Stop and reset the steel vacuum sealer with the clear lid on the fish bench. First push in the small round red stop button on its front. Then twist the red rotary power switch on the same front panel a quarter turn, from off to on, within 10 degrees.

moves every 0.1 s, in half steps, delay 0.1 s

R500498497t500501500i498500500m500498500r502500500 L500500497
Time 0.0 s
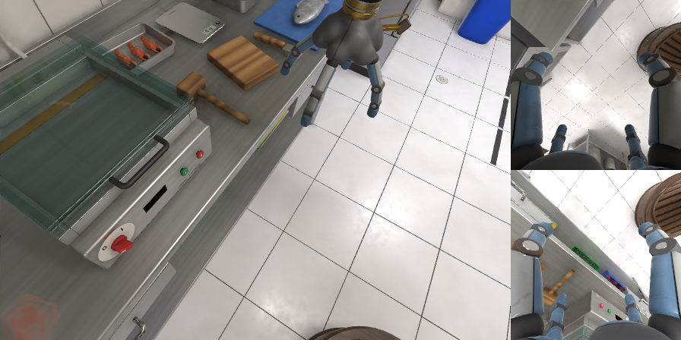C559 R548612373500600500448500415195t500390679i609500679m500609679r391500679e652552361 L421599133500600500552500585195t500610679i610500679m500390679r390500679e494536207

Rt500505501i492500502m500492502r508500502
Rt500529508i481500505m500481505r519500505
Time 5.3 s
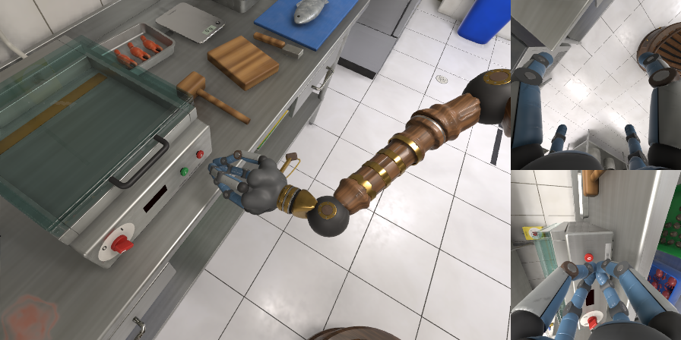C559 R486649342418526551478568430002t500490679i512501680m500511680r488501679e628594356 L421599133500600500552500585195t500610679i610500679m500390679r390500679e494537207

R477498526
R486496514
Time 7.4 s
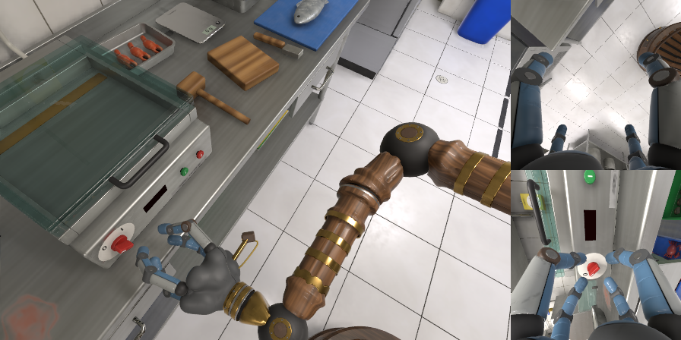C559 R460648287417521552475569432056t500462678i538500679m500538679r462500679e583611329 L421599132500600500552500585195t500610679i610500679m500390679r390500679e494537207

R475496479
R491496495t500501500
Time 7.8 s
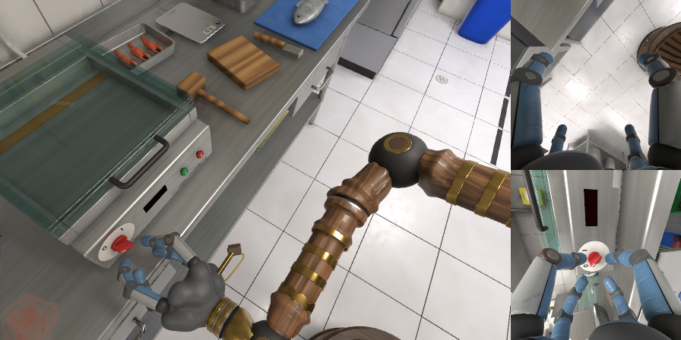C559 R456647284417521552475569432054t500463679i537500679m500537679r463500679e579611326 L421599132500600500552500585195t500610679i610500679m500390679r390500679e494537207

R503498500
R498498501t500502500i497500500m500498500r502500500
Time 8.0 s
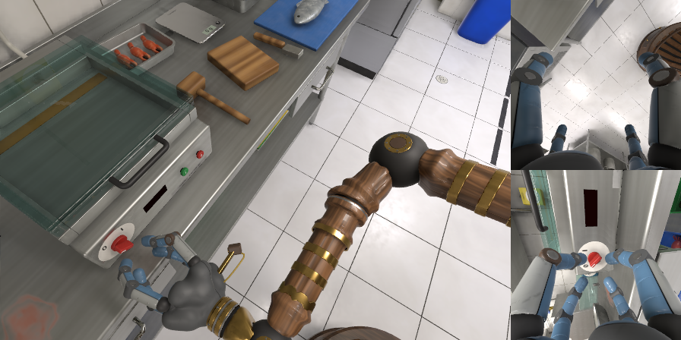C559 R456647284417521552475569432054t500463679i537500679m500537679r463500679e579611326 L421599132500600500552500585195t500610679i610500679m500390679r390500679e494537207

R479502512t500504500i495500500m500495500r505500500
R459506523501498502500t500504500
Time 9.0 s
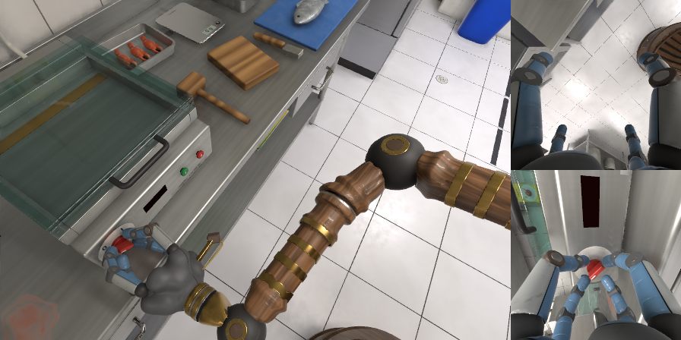C559 R446650290416520551475569432043t500469679i531500679m500531679r469500679e577610325 L421599132500600500552500585195t500610679i610500679m500390679r390500679e494537207

Rt500502500i498500500m500498500r502500500
Rt500508500i491500500m500492500r509500500
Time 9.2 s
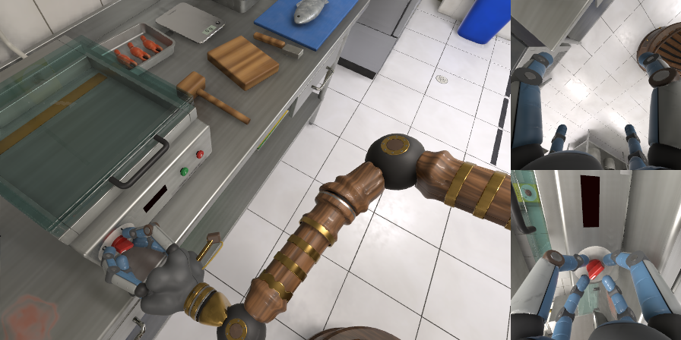C559 R445650290416520551475569432044t500468679i532500679m500532679r468500679e577610325 L421599132500600500552500585195t500610679i610500679m500390679r390500679e494537207

Rt500512500i487500500m500488500r513500500
Rt500512500i487500500m500488500r513500500
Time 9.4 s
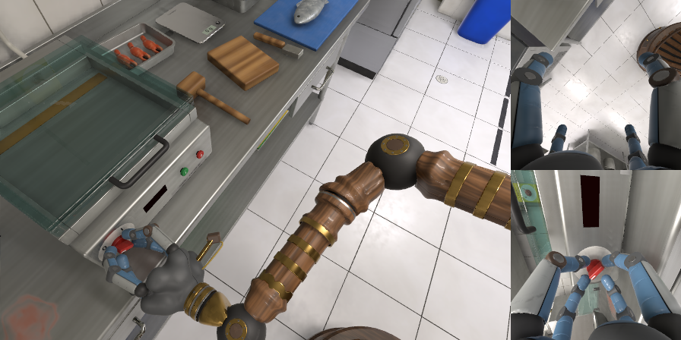C559 R446650289416520551475569432030t500476679i527500680m500525679r474500680e577610325 L421599132500600500552500585195t500610679i610500679m500390679r390500679e494537207

Rt500502499i496500498m500498499r504500498
Rt500503496i487500492m500493494r512500492
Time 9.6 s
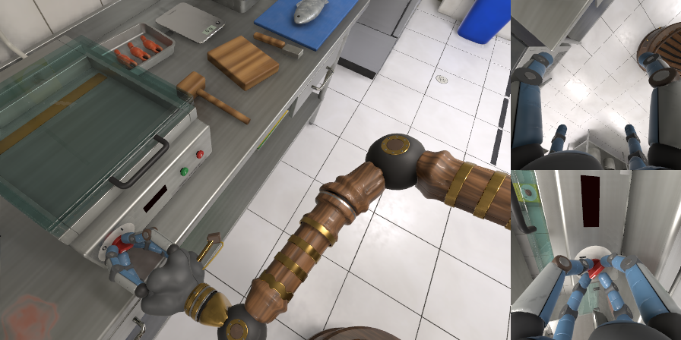C559 R446649289416520551475569432019t500481679i526500682m500520679r475500682e577610325 L421599132500600500552500585195t500610679i610500679m500390679r390500679e494537207

Rt500508493i477500485m500485489r522500485
Rt500514490i470500480m500478485r530500480
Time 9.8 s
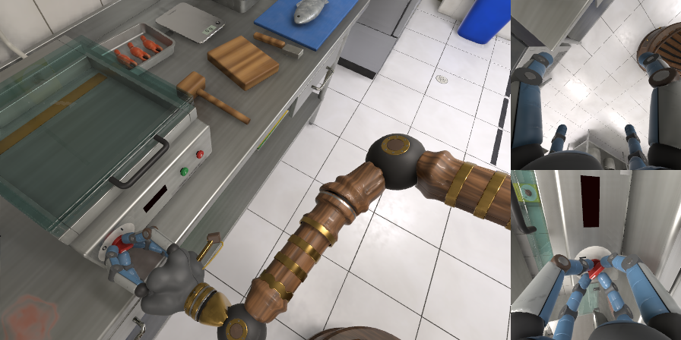C559 R445650290416520551475569432012t500484675i525500680m500515674r475500679e577610325 L421599132500600500552500585195t500610679i610500679m500390679r390500679e494537207

Rt500511493m500483489
Rt500506496m500485490r529500482
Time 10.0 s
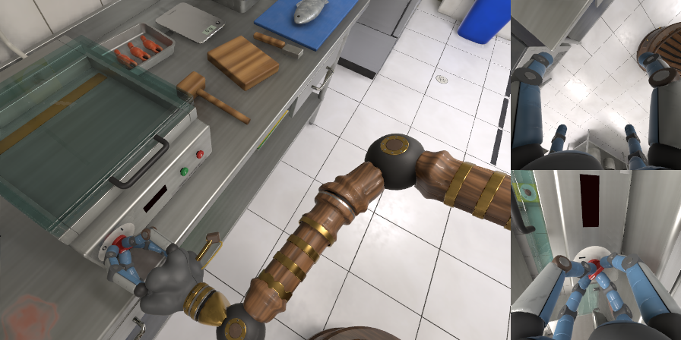C559 R445650290416520551475569432005t500488672i525499679m500513673r475500679e577610325 L421599132500600500552500585195t500610679i610500679m500390679r390500679e494537207

R506496501497500500500t500505497i471501483
R506496501479506512500r529501483
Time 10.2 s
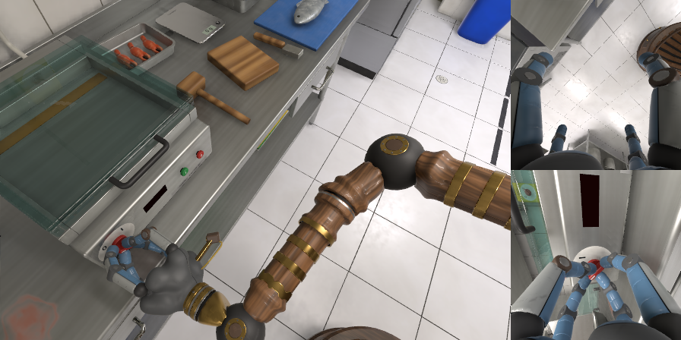C559 R445650290416520551475569432005t500488672i525499679m500513673r476500679e577610325 L421599132500600500552500585195t500610679i610500679m500390679r390500679e494537207

R506496501457512527500e520546489
R506496501436516538500i470502482r529500483
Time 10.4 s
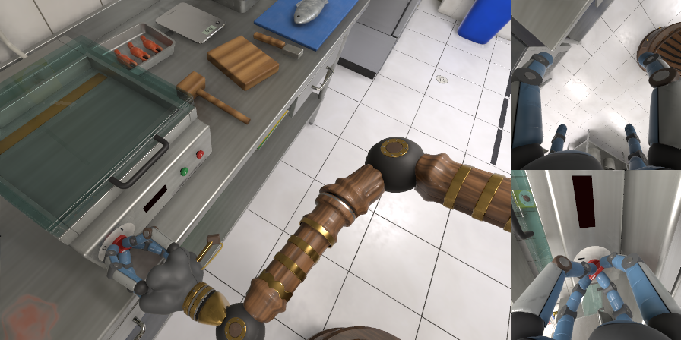C559 R445650290416520551467555423005t500488672i525498679m501513673r476501678e579615324 L421599132500600500552500585195t500610679i610500679m500390679r390500679e494537207

R506496498422518547500r529499483
R507498499416520552500i470504481m498486491r529498483e542592459
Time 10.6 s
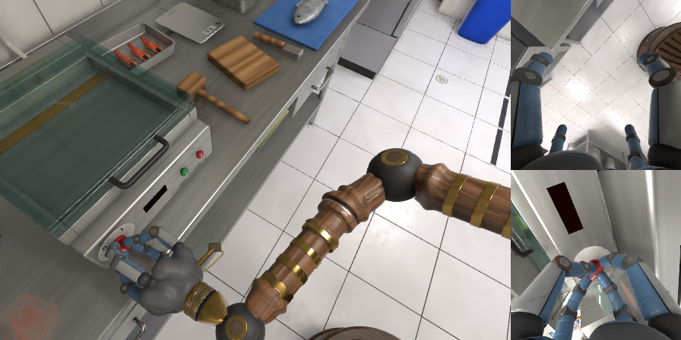C559 R445650290416521551454525414005t500488672i526497679m501512672r476501678e584625321 L421599132500600500552500585195t500610679i610500679m500390679r390500679e494537207

R507498499413522554500
R506498498412522553500r528497483e536582443
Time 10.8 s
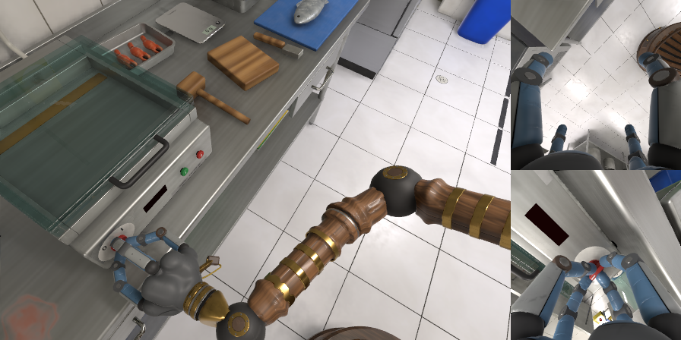C559 R445650290416520551448497415005t500488673i526498679m501512672r476501678e586629319 L421599132500600500552500585195t500610679i610500679m500390679r390500679e494537207

R506498498415522550500i470504481
R506498498430518543500m498488493r528497484
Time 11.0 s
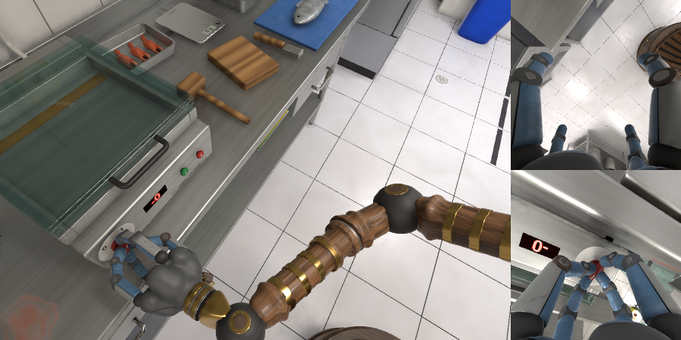C559 R445650290416521551445460427005t500487673i526498679m501511672r476501678e590639313 L421599132500600500552500585195t500610679i610500679m500390679r390500679e494537207

R507498499447512533500t500507495i469504481m498489493e518540462
R507498499469508519500
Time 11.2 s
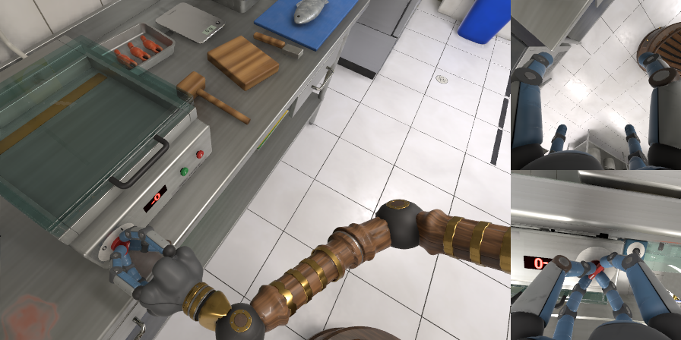C559 R445650290416521551450432446005t500486673i525499679m500511672r476499679e595647305 L421599132500600500552500585195t500610679i610500679m500390679r390500679e494537207

R506498501488504507500t500508495
R504498499497500502500
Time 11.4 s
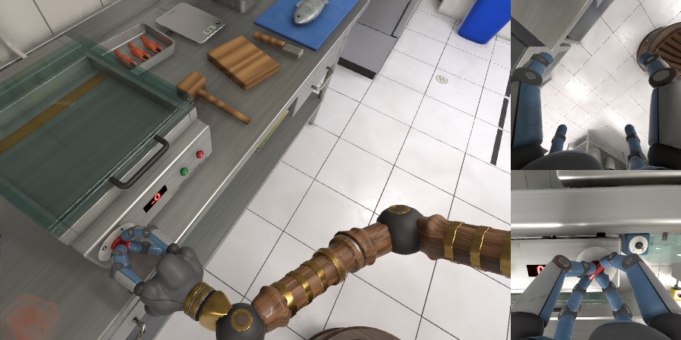C559 R445650290417521551451429450005t500487673i525498679m500511672r476501678e595648304 L421599132500600500552500585195t500610679i610500679m500390679r390500679e494537207

Rr528497483
Rm498490494r528496483
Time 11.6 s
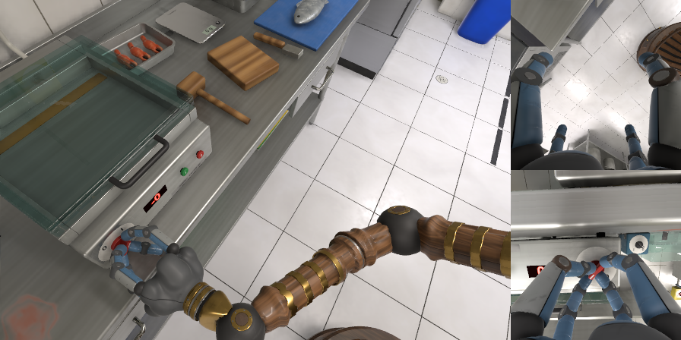C559 R445650290416520551452428450005t500487673i525498679m501511672r476501678e595648304 L421599132500600500552500585195t500610679i610500679m500390679r390500679e494537207

Rt500506496i475504486m499492495r523497487
R509496498t500502499i490501496m499497499r509499496
R510496497t500499500i501500500m500501500r499500500
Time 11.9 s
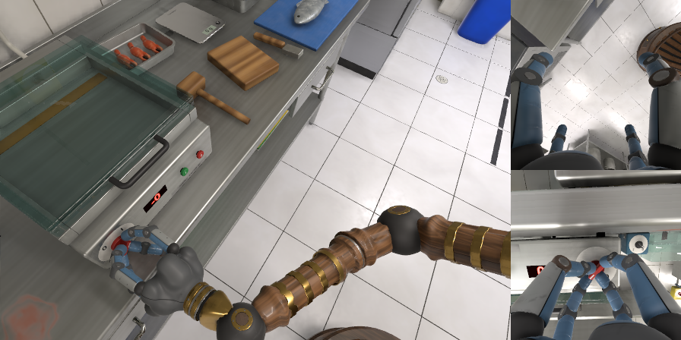C559 R445650290416520551452428450005t500487673i525498679m500511672r476500679e595648304 L421599132500600500552500585195t500610679i610500679m500390679r390500679e494537207

R512498496t500499500r499500500
R513498494t500498499i501500499m500501499r499500499
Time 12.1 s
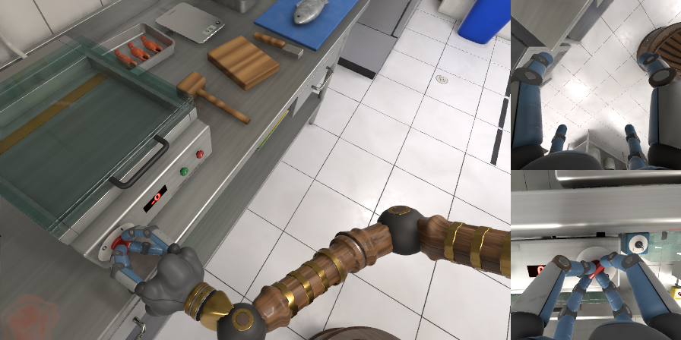C559 R446650289416520551452428450008t500485674i527498680m501513673r474501679e596649304 L421599132500600500552500585195t500610679i610500679m500390679r390500679e494537207

R515496493i501500499m500502499r499500499
R517498492t500494501i504500499m500507501r495500499
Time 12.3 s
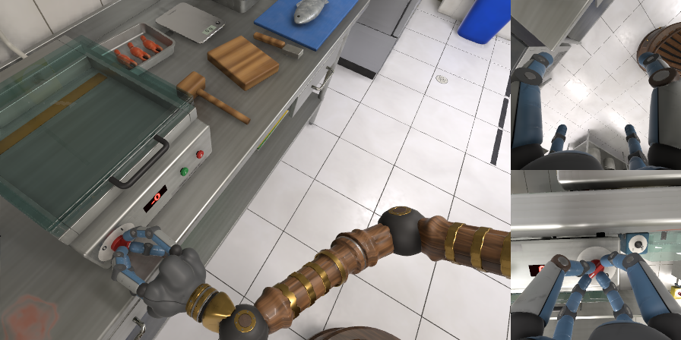C559 R447650289416520551452428450009t500484673i528498679m501513672r473501679e597649304 L421599132500600500552500585195t500610679i610500679m500390679r390500679e494537207

R535498482t500485504i510501500m500517505r490500501
R557498469t500479505i514501500m500523506r486500501e531522493
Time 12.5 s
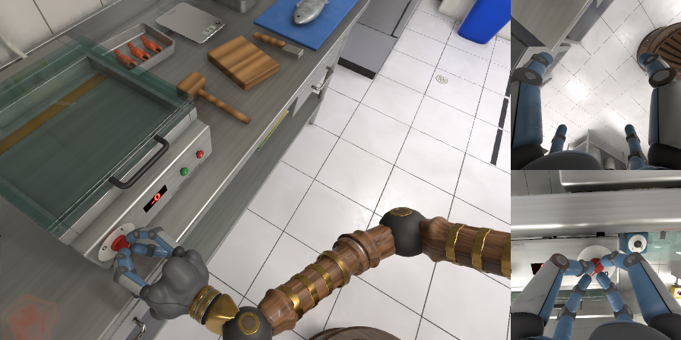C559 R448649288416520551452428450013t500483673i529498679m501515672r472501678e597650303 L421599132500600500552500585195t500610679i610500679m500390679r390500679e494537207

R580500462t500482503i510501500m500520504e547530491
R592498462t500489502m499513503r494499500e560536485
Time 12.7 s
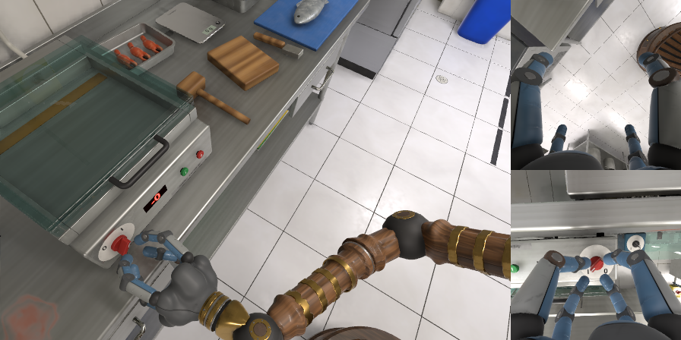C559 R454649285416521551452428450039t500470677i536499679m501528676r465501679e601653303 L421599132500600500552500585195t500610679i610500679m500390679r390500679e494537207

R586498470i502501500e557534485
R569498483m500503501e545524489
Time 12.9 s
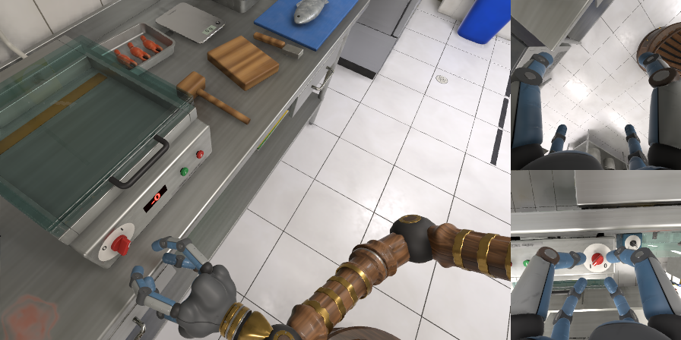C559 R466649279416521550452428450060t500460678i541499679m500539678r459500679e611658301 L421599132500600500552500585195t500610679i610500679m500390679r390500679e494537207

R539500494r499500500
R514500499t500499500
